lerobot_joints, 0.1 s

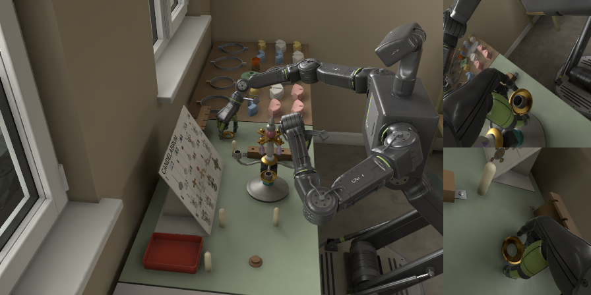R joints 81 39 -99 47 126 -50 -57, 638 -293 16, 0 0 -100, 65 76 0, 46, tips 15 5 124, 15 88 125, 6 43 74, -10 40 66, -21 39 59. L joints 69 39 -60 120 104 -81 -32, 325 52 161, 1 0 -100, 34 94 0, 35, tips 15 -12 124, 15 -79 125, 6 -46 63, -10 -43 56, -22 -42 51. Torso joints 332. Base. Camera 418 1376 1106, 12 -81 -57, -99 -14 -2
{"right_j1.pos": 81.3, "right_j2.pos": 38.7, "right_j3.pos": -99.0, "right_j4.pos": 47.0, "right_j5.pos": 126.4, "right_j6.pos": -49.6, "right_j7.pos": -56.7, "right_grip.pos": 48, "right_thumb_x.pos": 15.0, "right_thumb_y.pos": 5.0, "right_thumb_z.pos": 124.2, "right_index_x.pos": 14.6, "right_index_y.pos": 88.3, "right_index_z.pos": 125.4, "right_middle_x.pos": 6.2, "right_middle_y.pos": 43.1, "right_middle_z.pos": 74.0, "right_ring_x.pos": -10.1, "right_ring_y.pos": 40.0, "right_ring_z.pos": 66.1, "right_little_x.pos": -21.2, "right_little_y.pos": 39.5, "right_little_z.pos": 59.1, "left_j1.pos": 69.1, "left_j2.pos": 38.9, "left_j3.pos": -59.6, "left_j4.pos": 120.0, "left_j5.pos": 103.6, "left_j6.pos": -80.8, "left_j7.pos": -32.3, "left_grip.pos": 37, "left_thumb_x.pos": 14.6, "left_thumb_y.pos": -12.3, "left_thumb_z.pos": 124.4, "left_index_x.pos": 14.8, "left_index_y.pos": -79.3, "left_index_z.pos": 125.5, "left_middle_x.pos": 6.5, "left_middle_y.pos": -45.5, "left_middle_z.pos": 62.5, "left_ring_x.pos": -9.9, "left_ring_y.pos": -43.3, "left_ring_z.pos": 55.7, "left_little_x.pos": -21.9, "left_little_y.pos": -41.8, "left_little_z.pos": 50.6, "t1.pos": 331.8, "forward.pos": 0.0, "left.pos": 0.0, "turn_left.pos": 0.0}

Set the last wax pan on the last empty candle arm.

{"right_j1.pos": 81.1, "right_j2.pos": 38.5, "right_j3.pos": -98.9, "right_j4.pos": 46.6, "right_j5.pos": 126.5, "right_j6.pos": -49.6, "right_j7.pos": -56.9, "right_grip.pos": 41, "right_thumb_x.pos": 15.0, "right_thumb_y.pos": 9.9, "right_thumb_z.pos": 124.2, "right_index_x.pos": 14.6, "right_index_y.pos": 83.3, "right_index_z.pos": 125.4, "right_middle_x.pos": 6.3, "right_middle_y.pos": 43.7, "right_middle_z.pos": 73.4, "right_ring_x.pos": -10.1, "right_ring_y.pos": 40.0, "right_ring_z.pos": 66.0, "right_little_x.pos": -21.6, "right_little_y.pos": 39.5, "right_little_z.pos": 58.3, "left_j1.pos": 69.1, "left_j2.pos": 38.9, "left_j3.pos": -59.6, "left_j4.pos": 119.9, "left_j5.pos": 103.7, "left_j6.pos": -80.9, "left_j7.pos": -32.4, "left_grip.pos": 36, "left_thumb_x.pos": 14.6, "left_thumb_y.pos": -11.3, "left_thumb_z.pos": 124.4, "left_index_x.pos": 14.8, "left_index_y.pos": -81.3, "left_index_z.pos": 125.5, "left_middle_x.pos": 6.5, "left_middle_y.pos": -45.5, "left_middle_z.pos": 62.4, "left_ring_x.pos": -10.0, "left_ring_y.pos": -43.5, "left_ring_z.pos": 55.6, "left_little_x.pos": -21.3, "left_little_y.pos": -41.3, "left_little_z.pos": 50.9, "t1.pos": 331.7, "forward.pos": -0.1, "left.pos": 0.0, "turn_left.pos": 0.0}
